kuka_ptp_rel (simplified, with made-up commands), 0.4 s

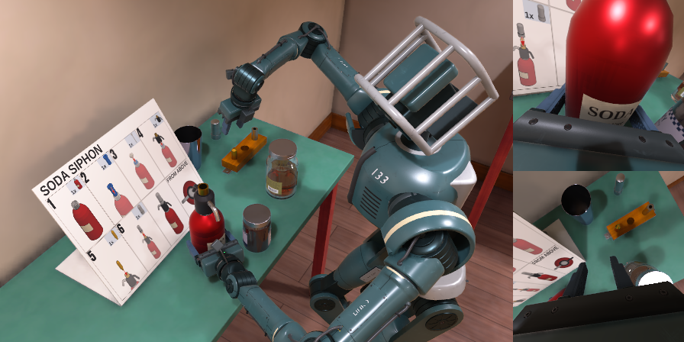R joints 126 51 -109 111 93 -98 -73, 452 -281 1085, 23 -29 -93, -79 -61 -1, 42. L joints 58 33 -89 90 -139 -6 22, 530 -41 880, 45 -88 -17, -89 -46 0, 93. Torso joints 370. Base. Camera 425 846 1914, -3 -75 -66, -100 4 0

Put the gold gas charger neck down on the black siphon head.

R: PTP_REL {A1 -3.43, A2 21.21, A3 -4.05, A4 12.80, A5 -18.09, A6 11.23, A7 -25.02}
L: GRIP(76.0)
